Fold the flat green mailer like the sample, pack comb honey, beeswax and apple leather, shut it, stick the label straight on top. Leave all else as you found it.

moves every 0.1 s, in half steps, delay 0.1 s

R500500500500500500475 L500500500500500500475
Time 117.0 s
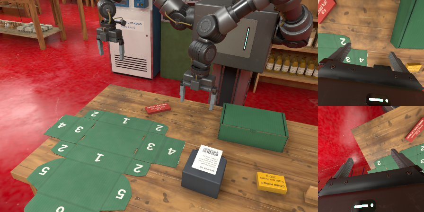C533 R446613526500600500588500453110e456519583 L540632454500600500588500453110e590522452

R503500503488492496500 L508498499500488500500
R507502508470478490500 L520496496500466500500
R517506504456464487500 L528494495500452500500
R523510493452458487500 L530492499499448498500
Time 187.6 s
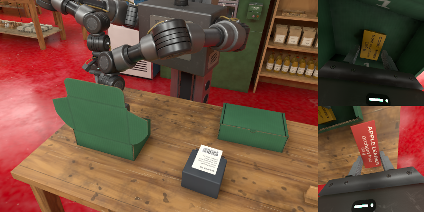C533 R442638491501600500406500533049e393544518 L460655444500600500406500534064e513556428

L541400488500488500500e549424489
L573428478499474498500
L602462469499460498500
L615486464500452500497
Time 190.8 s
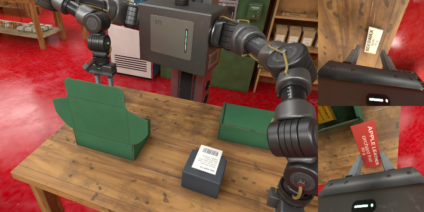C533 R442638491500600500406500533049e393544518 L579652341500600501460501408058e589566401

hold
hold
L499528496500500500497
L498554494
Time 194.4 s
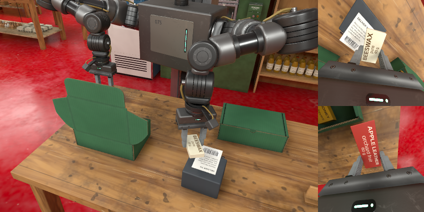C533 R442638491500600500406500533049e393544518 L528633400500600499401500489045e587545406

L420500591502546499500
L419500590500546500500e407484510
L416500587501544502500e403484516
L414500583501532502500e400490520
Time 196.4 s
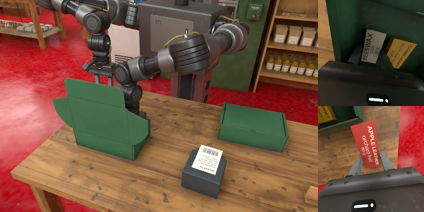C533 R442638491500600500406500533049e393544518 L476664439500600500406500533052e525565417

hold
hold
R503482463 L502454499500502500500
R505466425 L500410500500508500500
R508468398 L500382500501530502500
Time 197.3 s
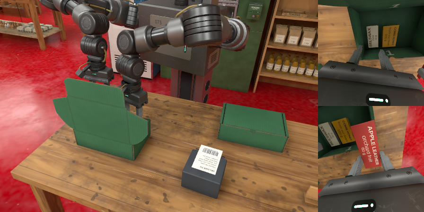C533 R443633465501600501406500533049e402542508 L480637438500600500424500565047e531546418

R505548414499498503500 L602482469502566499497e595470469
R502578445 L609500460502566499497e604484468
R501600476 L605502457500564500497
R499612498 L605500457499550498497
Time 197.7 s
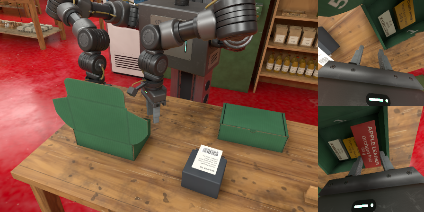C533 R444644450500600501405500532049e410549496 L500633431499600500461500592041e550538412

R499606503 L598498460499534498497
R499578503 L564500473499518498497
R501544502 L525500488500506500497
R500514500
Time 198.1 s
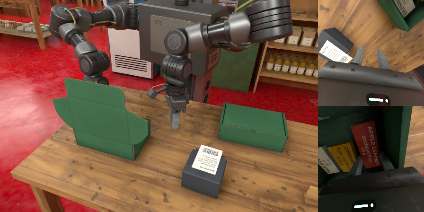C533 R444663450500600500405499532049e410564492 L516633424499600500482500598035e570539408

R498506501499500498508
R498500501
L502500499
hold
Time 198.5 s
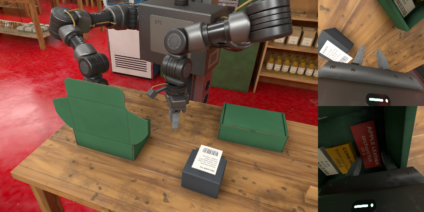C533 R444664451500600500405500532057e410565492 L516633424500600500481500598035e570539408

hold
hold
hold
hold
R500498500 L500498500
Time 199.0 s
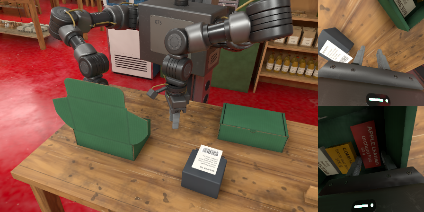C533 R444664451500600500405500532057e410565492 L516633424500600500481500598035e570539408

R500492500e504486499 L500492500e496486501
R500480500e504474499 L501480502e496476501
R501468502e504466499 L501468502e498466501
R501460502e502462499 L501462502e500462500
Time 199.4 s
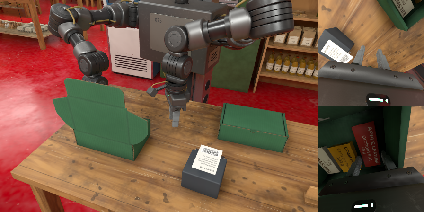C533 R444661450500600500405500532057e410562492 L516630424500600500481500598035e570536408

R500452500e500454500 L500452500e501454502
R500444500e501448502 L500444500e503448503
R500448500e500452500 L500448500e501452502
R500450500e500452500 L500450500e500454500
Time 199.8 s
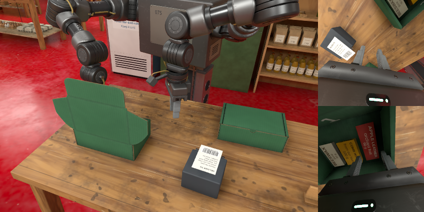C533 R444651450500600500405500532057e410553492 L516620424500600500481500598035e570527409

R500454500e502454499 L500454500e500454500
R500454500e502454499 L500454500e500454500
R501454502e502456499 L501454502e498454501
R501454502e500454500 L501452502e500454500
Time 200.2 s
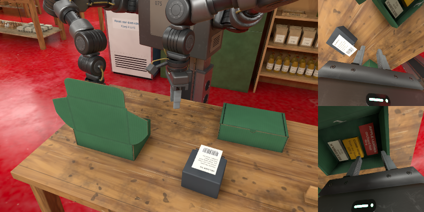C533 R444642450500600500405500532057e410544492 L516611424500600500481500598035e570517409

R500456500e502456499 L500456500e498456501
R500458500e502458499 L500460500e497458499
R500454500e500456500 L500454500e500454500
R500454500e500456500 L500454500e500454500
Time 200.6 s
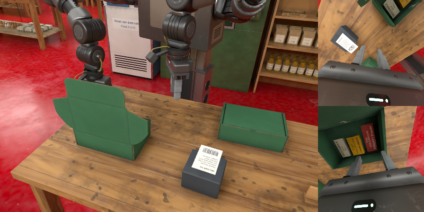C533 R444633451500600500405500532057e410535492 L516602424500600500481500598035e570508409

R500454500e502454499 L500454500e500456500
R500456500e502456499 L500456500e498456501
R500456500e500456500 L500456500e500456500
R500458500e500458500 L500456500e500456500
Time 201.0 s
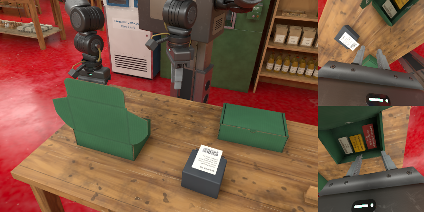C533 R444623450500600500405500532057e410525492 L516592424500600500481500598035e570499409

R500456500e500456500 L500456500e500456500
R500456500e500456500 L501456502e500456500
R501454502e500456500 L501456502e500456500
R501456502e500456500 L500456500e500458500
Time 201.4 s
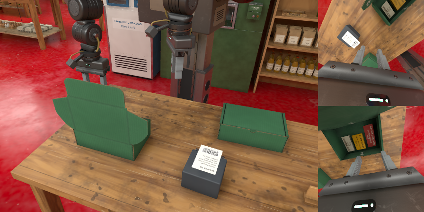C533 R444614450500600500405500532057e410516492 L516583424500600500481500598035e570490409

R500458500e502458499 L500458500e497460499
R500464500e501462497 L500464500e497462497
R500474500e501472497 L500476500e495470498
R500486500 L500486500e497482499
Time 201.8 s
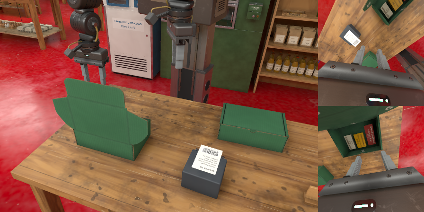C533 R444607451500600500405500532057e410508492 L516576424500600500481500598035e570482408

hold
hold
hold
hold
R478496487500466500478 L472526483502516499500
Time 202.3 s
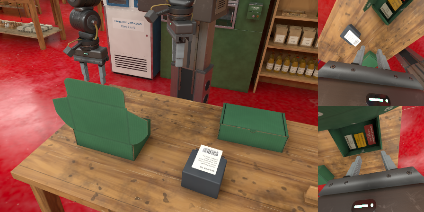C533 R444606450500600500405500532057e410506492 L516575424500600500481500598035e570480408

R453494473500432500500 L446554465502530499500
R438494462500412500500 L428572453502538499500
R437498460501412497500 L425570452502538499500
R439496464501410497500 L426572454502538499500
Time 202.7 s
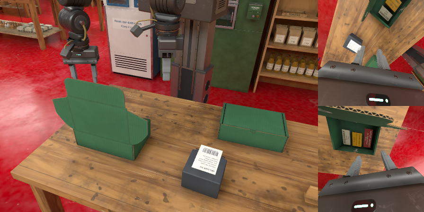C533 R435605445501600501401501488057e410504492 L506585418500600501501499600035e561486407

R441492465499410498500e507496495 L431570456503538501500
R444490466499410498500e504512494 L433568455503538501500
R441494465500410500500e507520491 L434564457501536502500
R439496464500410500500e514524486 L454544471500524500500
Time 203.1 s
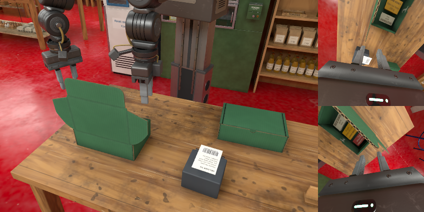C533 R423603438502600502427503432035e412503491 L492599409502600504527496596035e546497408

R442498467502416499500e521524481
R466496479502444499500 L497500499
hold
R503498501498496501500
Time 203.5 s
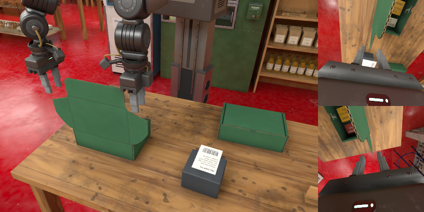C533 R414603432501600503466504406035e415507488 L488603406502600503533496594035e539501409

hold
hold
hold
hold
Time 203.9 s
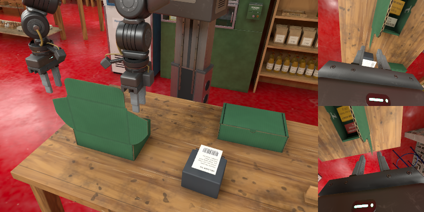C533 R414603432501600502466503406035e415507488 L488603406502600503533496594035e540501409

L502500499
hold
R501500502
hold
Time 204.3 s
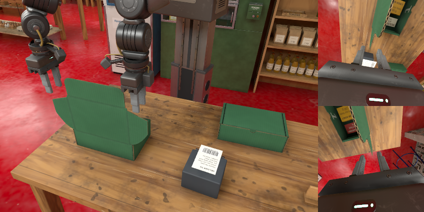C533 R414603432501600503466503406035e415507488 L488603406502600503533496594035e539501409

hold
R501536502498498501495 L502534506497502503495
R502568506496496501491 L504568509495502504491
R502578506 L503578507
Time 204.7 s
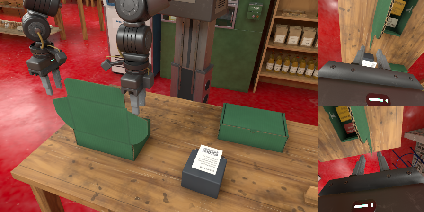C533 R414607433501600502467502406030e415509488 L488607407501600502534498594035e540502409

R500558500498500501474 L499558503498500501467
R500532500e500530500 L498532501
R499512503 Le496504501
hold
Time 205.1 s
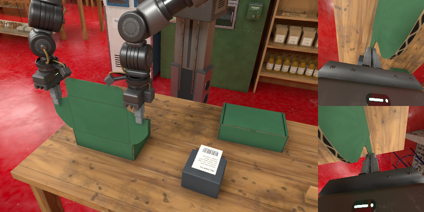C533 R414617433500600501467501406002e415517487 L488617407500600501534499594002e538511409

L503502501500498500500
R500500500500502500500 L500502500500496500500
R501500502500510500500 L501502504500488500500
R504500511500534500500 L502502512500466500500
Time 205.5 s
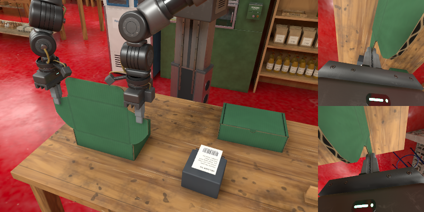C533 R414617433500600501466501406002e414518488 L488617407500600501532499595002e538511409

R510500520500560500500 L504502522500442500500
R519500527502586499500 L502502532500416500500
R528500528502602499500 L496502540500398500500
R535500525502610499500 L486502542502388499500
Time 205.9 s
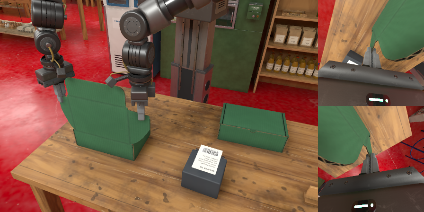C533 R417617437500600500429500430002e410519491 L489617412500600500489500599002e540513408

R540500519502614499500e491516505 L479502540502386499500e487526505
R543500511500610500500e498520501 L473502536500390500500
R541500506500602500500e503516501 L471502531498396501500
R536502503496586500500e498516505 L473504525497412503500
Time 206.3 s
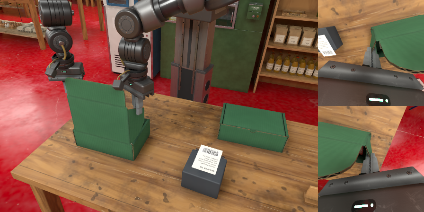C533 R424618441500600500400500499002e407523493 L485617419500600499423500564002e538518409

R530504505492570501500e492514507 L479506523493430505500
R523510515480542504500 L491512527482458509500
R517518528469518508500 L505520535470482512500
R513528540458502512500 L512528542456496515500e459514522
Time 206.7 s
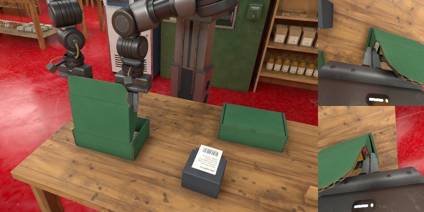C533 R430619442496599490408500539002e405526496 L482619424496599489404499527002e534523410

R516536545451498517500 L516538545449500518500e426514546
R516542545446500517500 L516546545445500519500e392526576
R516544541446500517500 L514548542447500518500e372540608
R510538531456498515500 L510542532456502513500e382544617
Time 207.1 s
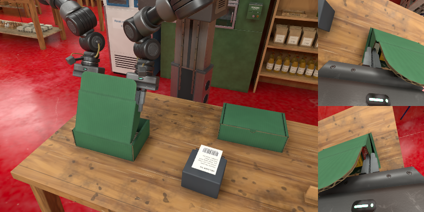C533 R433626451485588455408504539002e395536508 L485626433484588455404497527002e521526419

R506530521468498512500 L506534521467504509500e411542608
R503520514478498511500e487542548 L505524513475504508500e433532588
R503512507e491526531 Le462520556
R501504502496500501500
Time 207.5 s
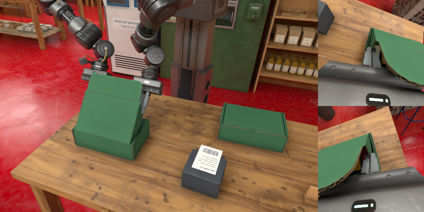C533 R434632455478575437407503537002e391548520 L486632437478575437405497530002e501534440

L501502497498500501500
R501500497
hold
hold
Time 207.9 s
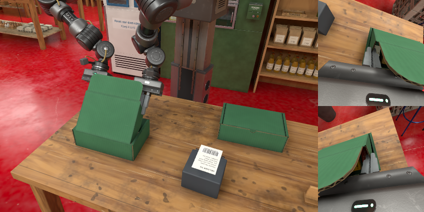C533 R434632455478574437407503537002e391549522 L486632437478574437405497530002e500535443

hold
R500498500
hold
R502498499
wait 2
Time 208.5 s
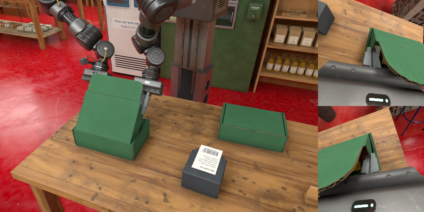C533 R434632455478574437407503537002e391549521 L486632437478574437405497530002e500535443

L495502498499500498520
L494500496
L496494500503504501500
L499486509508506503500
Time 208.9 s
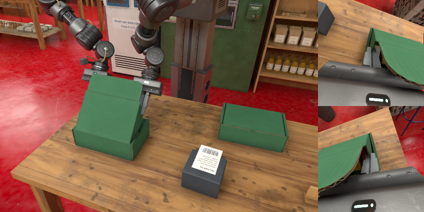C533 R434632455478574437407504537002e391549522 L486632437478574437405497530002e500534443

L506468526514510508500
L513454540523512515500
R501502502499500503500 L521462533534504527500
L529482514546488540500
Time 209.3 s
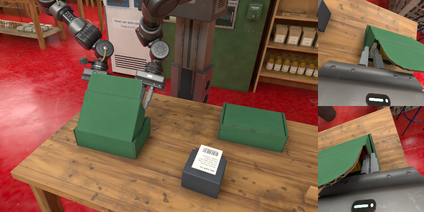C533 R434632455478574437407504536002e390549522 L487626442470579447407487535021e502529439

L533496498551480542500e664500353
L529498493546480540500
L524496495539484534500
L521494498536484533500
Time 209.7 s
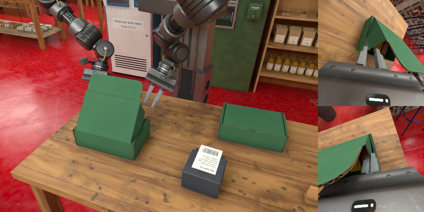C533 R434632455478574437407504536002e390549522 L493625442453582468412455513022e528528414

R500500500 L518492497537484535500e774604460
L518496486541480540500e765610502
L521498477545478545540
L510504470552476551540
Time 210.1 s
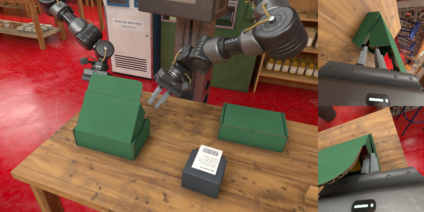C533 R434632455478574437407504536002e390549522 L497625441438576483425436487022e577545404

L490512468561472558540
L472516468565470563540e566560543
L463518471568468564540e528572545
L453520478551476549540e490570536
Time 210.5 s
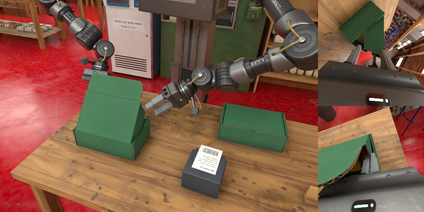C533 R434632455478574437407504536002e390549522 L494627436414552496459427445063e602557412

L437526488527488526518e457556521
L433526494e441538508
L444522498501498502467e448526503
L465514499
